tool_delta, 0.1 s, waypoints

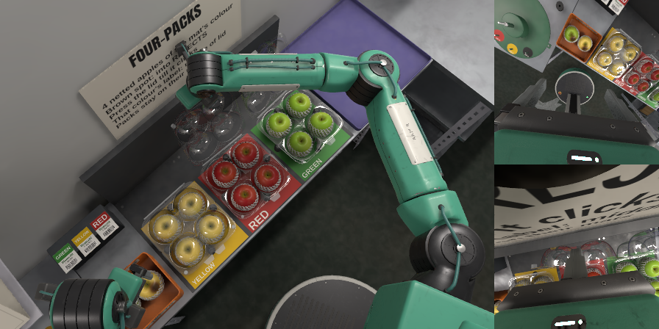R -133 950 505, -20 95 24, 73 -1 68, 0. L -212 787 0, 0 100 0, 40 0 92, 110. Base. Camera 1193, 0 95 32, 100 0 0

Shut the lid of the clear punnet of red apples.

R498498505500500500501 L501500500500500500500 B500500500
